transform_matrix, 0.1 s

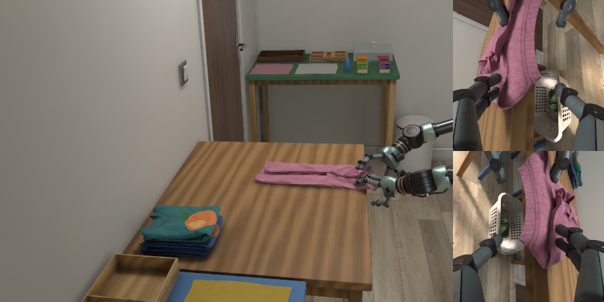R 596 -57 -22, 69 54 -48, 57 -1 82, 80, tips 0 -49 145, 12 48 147, -12 49 147. L 604 66 -23, 68 -55 -48, -57 0 -82, 81, tips 0 49 146, 12 -48 147, -12 -50 146. Base. Camera 692 1731 861, 22 -89 -39, -98 -21 -7
right matrix: -0.438 0.572 0.693 0.596 0.843 -0.007 0.538 -0.057 0.313 0.820 -0.480 -0.022; gripper: 0.080; thumb: 0.000 -0.049 0.145; index: 0.012 0.048 0.147; middle: -0.012 0.049 0.147
left matrix: -0.449 -0.574 0.685 0.604 -0.838 0.005 -0.545 0.066 0.310 -0.819 -0.483 -0.023; gripper: 0.081; thumb: 0.000 0.049 0.146; index: 0.012 -0.048 0.147; middle: -0.012 -0.050 0.146
base: 0.000 0.000 0.000

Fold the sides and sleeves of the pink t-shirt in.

right matrix: -0.437 0.573 0.693 0.594 0.843 -0.007 0.538 -0.057 0.313 0.819 -0.480 -0.022; thumb: 0.000 -0.048 0.145; middle: -0.012 0.047 0.147
left matrix: -0.448 -0.577 0.683 0.602 -0.838 0.005 -0.546 0.066 0.312 -0.817 -0.485 -0.023; gripper: 0.080; middle: -0.012 -0.047 0.147
